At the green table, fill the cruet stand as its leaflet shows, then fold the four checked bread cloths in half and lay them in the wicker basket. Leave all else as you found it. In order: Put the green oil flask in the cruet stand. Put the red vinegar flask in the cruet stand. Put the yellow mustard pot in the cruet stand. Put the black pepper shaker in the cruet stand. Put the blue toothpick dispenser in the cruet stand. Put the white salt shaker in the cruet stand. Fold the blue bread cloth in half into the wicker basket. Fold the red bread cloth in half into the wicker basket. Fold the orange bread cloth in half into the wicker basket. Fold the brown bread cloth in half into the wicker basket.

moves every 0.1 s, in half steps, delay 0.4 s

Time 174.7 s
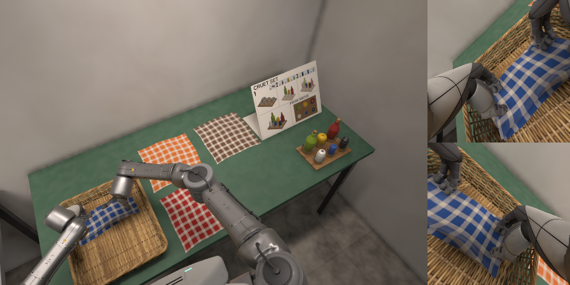C551 R397785390510599486442517579038t514523634i525577636m507578635r488578631e488700365 L359785366507599485540483410037t514476634i524423636m507422635r488422631e350731263

R516502498 L510500506
R516502498 L509500504i501497500
R513502496i500500499m500499500 L509500502
Ri500499499m500499499 Lm500499500
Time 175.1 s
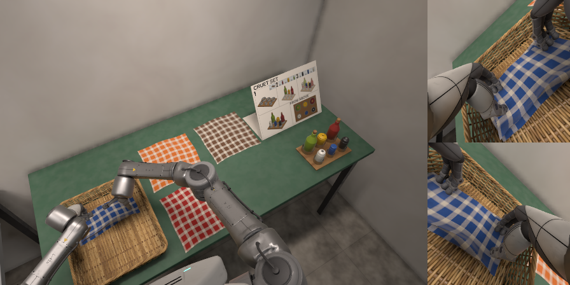C551 R399785390510599486442517579040t514523634i525580636m507580636r488578631e490699367 L360785367507599484540483410037t514476634i524423635m507422635r488422631e351731264

Rm500498499
R504500499i500498500 L502500499
Li501498501
R504494499m501499500 L502496499
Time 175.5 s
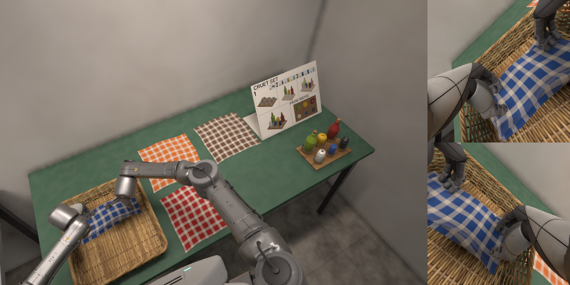C551 R400785390510599486442517579041t514523634i525581636m506580636r488578631e492699367 L361785368507599484540483410037t514476634i525422635m507423635r488422631e351731265

R504486499i500499501 L502488499
R504472499 L502476499
R501460498i500499500 L502462499i499501500
R501450498 L503452497i499502500
R503444497 L504446499
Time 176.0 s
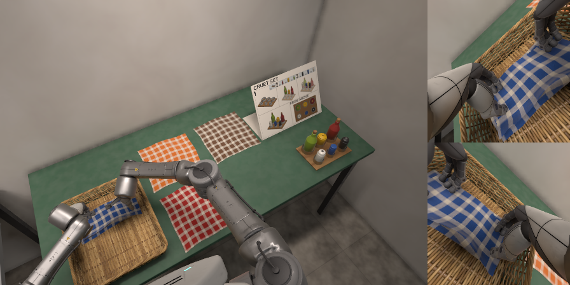C551 R401785390511598486442518579039t514523634i525578635m506578635r488578631e492699368 L361785368507599484540483410038t514476634i526421636m507422635r488422631e351731265

R505442496 L507444496
R510442497 L510446491
R518448491501502502500 L518452484502500499500
R530454481502504501500 L529458477504496501500
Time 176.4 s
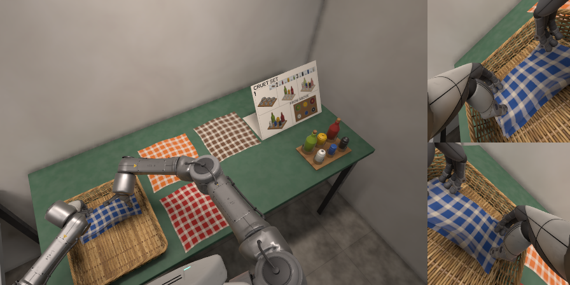C551 R401776390511598486442518580038t514523634i525577635m507577635r488578631e494693370 L361777368507599484540483410038t514476634i525422636m507422635r488422631e349727266

R540464474503504503500 L535466469505494503500
R546472472505504503500 L539474468505494503500
R548480472505506503500 L543480467505496503500
R548484470505506503500 L543480467505496503500
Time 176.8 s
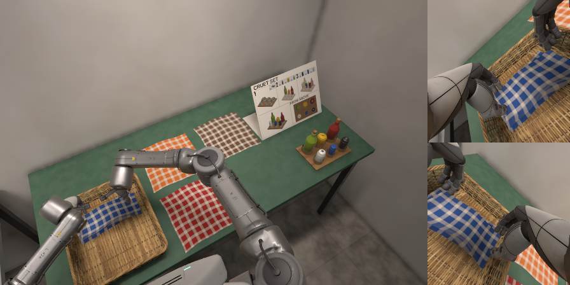C551 R403765389510599486443517580038t514523634i525577635m507577635r488578631e499685374 L364767366507599486540484410038t514476634i525422636m507422635r488422631e347725264

R550484469505506503500 L540480464505496503500
R550482469505504503500 L540478466505496503500e500504492
R550482469505504503500 L540480466505496503500e501502496
R546486470504504501500 L539482468502496501500
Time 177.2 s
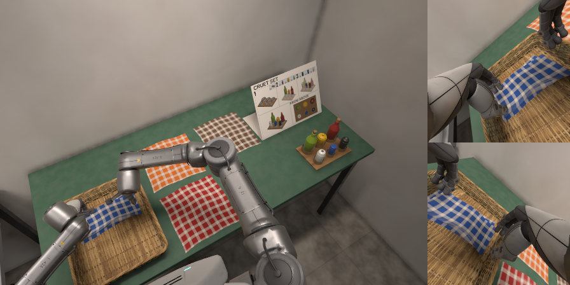C551 R412760383506599490445512583038t514523634i525577635m507577635r488578631e507679377 L372762360505599490544489411038t514476634i525422636m507422635r488422631e347727261

R540488474502504501500 L534484472502496501500
R534488480502504501500 L529486477502496501500
R527490484 L524488483502498501500
R520492488502502499500 L517490487
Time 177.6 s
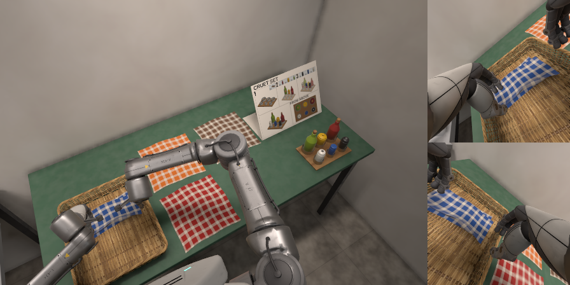C551 R422757377503600494448507585038t514523634i525577635m507577635r488578631e515675379 L380758353503600495548494412038t514476634i525422636m507422635r488422631e347728258

R514494490 L512494490
L505496495500498500500
hold
L502498499
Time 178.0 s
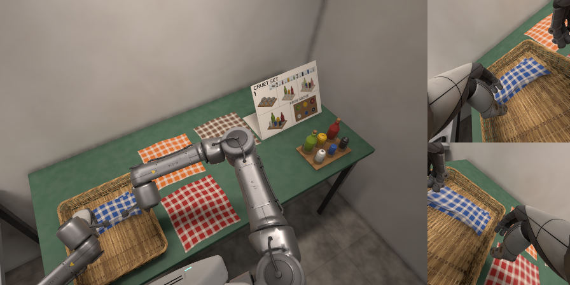C551 R428755374502600496450505586038t514523634i525577635m507577635r488578631e519673380 L385755349502600497549496413038t514476634i525422636m507422635r488422631e348729258

hold
L504498499
hold
L504498499
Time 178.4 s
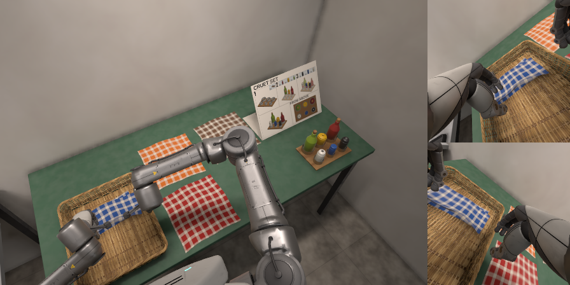C551 R429754373502600496450504587038t514523634i525577635m507577635r488578631e519673380 L386755348502600497550496414038t514476634i525422636m507422635r488422631e348730258

hold
L504498499
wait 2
R516500504 L515498502
R529500508 L529498508
R547500514 L547498514
R561500518 L559500519
R573500523 L571500522
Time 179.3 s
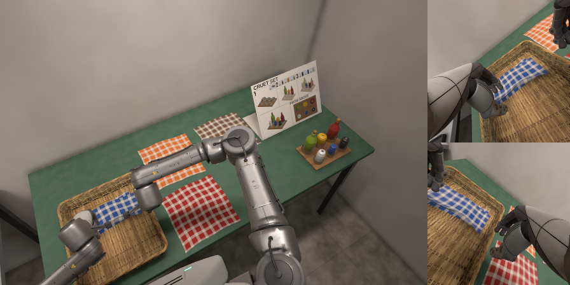C551 R430754373502600496450504587038t514523634i525577635m507577635r488578631e520672380 L387755348502600497550496414038t514476634i525422636m507422635r488422631e349730259

R577500524 L575498524
R577500524 L579500523e544514569
R580500525 L579500523
R580500525501500502500 L577500524
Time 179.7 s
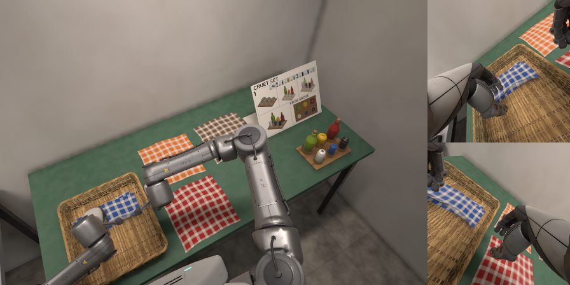C551 R442755377502600496450504587038t514523634i525577635m507577635r488578631e532671382 L398755352502600497550496414038t514476634i525422636m507422635r488422631e355734269

R579502523 L577500524
R579502523 L579500523
R577500524 L577498522501502502500
R577500524 L577500522e555500555
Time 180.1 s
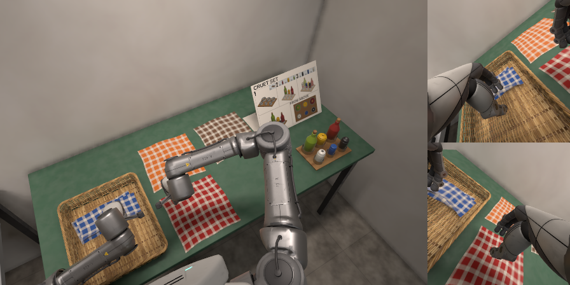C551 R456755383502600496450504587038t514523634i525577635m507577635r488578631e544670381 L412755357502600497550496414038t514476634i525422636m507422635r488422631e362737280

R577502524 L577502522e556500553
R575504524 L575504524e559502546
R575508524 L573508523e559502541
R571514522 L568512520e555502532
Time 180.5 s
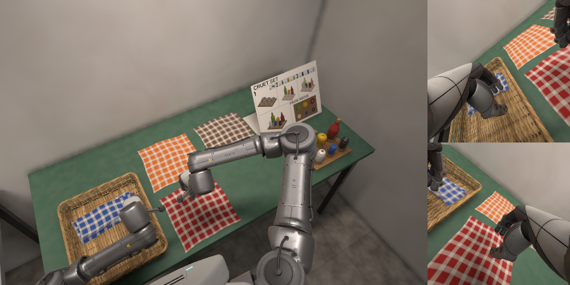C551 R474756389501600497450503587038t514523634i525577635m507577635r488578631e566667377 L431756364501600497550497413038t514476634i525422636m507422635r488422631e377740295

R564518519 L563516517e551502527
R552516516502500499500 L552518516e541502520
R541516511 L541518513e533502515
R529514508 L529512508e520496513
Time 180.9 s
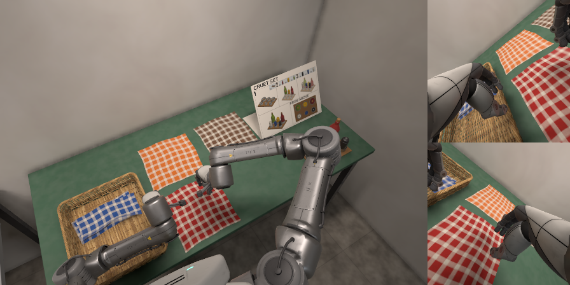C551 R490758395501600496450504587038t514523634i525577635m507577635r488578631e580665371 L446758369501600497550497413038t514476634i525422636m507422635r488422631e389740304

R521508507 L520508505e508490512
R511502501 L511504501e500490508
hold
hold
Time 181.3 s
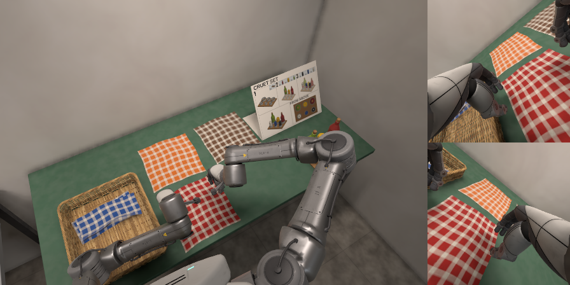C551 R500762398501600497450503586038t514523634i525577635m507577635r488578631e587666367 L456761373501600497550497413038t514476634i525422636m507422635r488422631e397740308

hold
hold
hold
R497498497 L495498497
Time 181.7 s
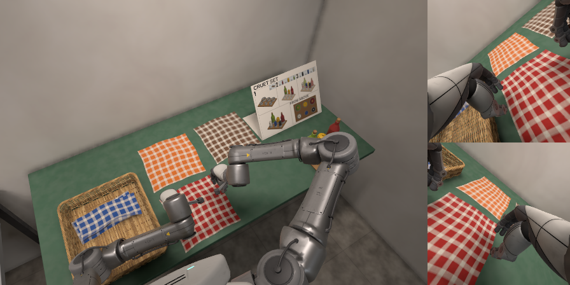C551 R502762399501600497450503587038t514523634i525577635m507577635r488578631e588665367 L457762373501600497549497413038t514476634i525422636m507422635r488422631e397739309

hold
R497498497 L495498497
L497498497
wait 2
R499504496 L499504498
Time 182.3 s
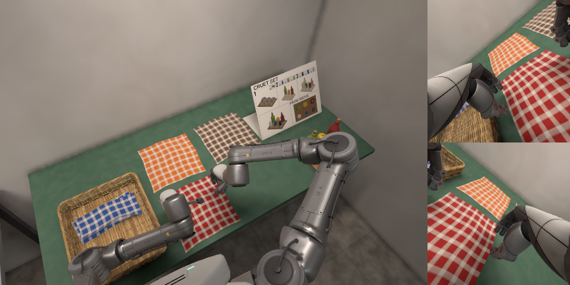C551 R501762399501600497450503587038t514523634i525577635m507577635r488578631e587666367 L457762373501600497549497413038t514476634i525422636m507422635r488422631e397739309

R499510498 L499512498
R498520499 L499520496
R498526499 L499526498
R499532496 L499532498
R501536498 L499538498
